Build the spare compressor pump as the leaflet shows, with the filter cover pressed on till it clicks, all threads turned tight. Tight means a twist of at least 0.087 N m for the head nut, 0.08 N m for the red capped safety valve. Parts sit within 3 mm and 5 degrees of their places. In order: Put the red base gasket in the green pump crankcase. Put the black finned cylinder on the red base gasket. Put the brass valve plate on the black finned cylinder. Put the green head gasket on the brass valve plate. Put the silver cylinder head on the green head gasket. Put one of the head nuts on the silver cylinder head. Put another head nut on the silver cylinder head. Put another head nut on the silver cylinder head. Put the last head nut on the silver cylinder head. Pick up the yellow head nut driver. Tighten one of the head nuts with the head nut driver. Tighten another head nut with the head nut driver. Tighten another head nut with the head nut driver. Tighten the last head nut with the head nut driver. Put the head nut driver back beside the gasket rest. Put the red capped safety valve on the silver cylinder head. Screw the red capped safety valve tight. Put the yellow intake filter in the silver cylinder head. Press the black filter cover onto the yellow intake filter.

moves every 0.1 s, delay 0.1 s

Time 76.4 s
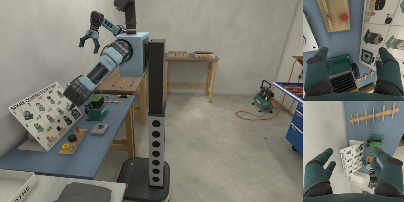C526 R387558578461592494592538487093t518445631i519555631m481555631r481445631e434536647 L385647508466593517407464511112t519566631i519434631m481434631r481566631e421582426

hold
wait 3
L502499499
hold
hold
hold
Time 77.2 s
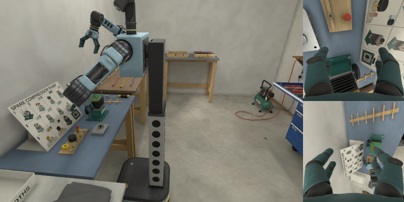C526 R387558578461592494592538488093t518445631i519555631m481555631r481445631e434536647 L385648508466593516407464509112t519566631i519434631m481434631r481566631e421582426

L504501499498500497500t500493500i500505500m500505500r500495500
L508502497497500494500t500490500
L517505493495500491500t500496500i500505500m500505500r500495500
L526509488495500489500t500496500i500505500m500505500r500495500
L537514482495500489500t500498500i500505500m500505500r500495500
L544516479495500490500i500503501m500503501r500497501
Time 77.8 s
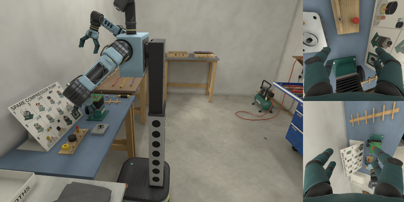C526 R387558578461592494592538487093t518445631i519555631m481555631r481445631e434536647 L390650506475596512404474511102t519558631i519440631m481440631r481560631e421582426

L547517477495500490500t500490501i500515502m500515502r500485502
L546517478495500490500t500496500i500507501m500507501r500493501
L538515482495500489500t500488501i500519501m500519501r500481501
L527511487495500490500t500506499i500493498m500493498r500507498
L516509493496500491500t500507499
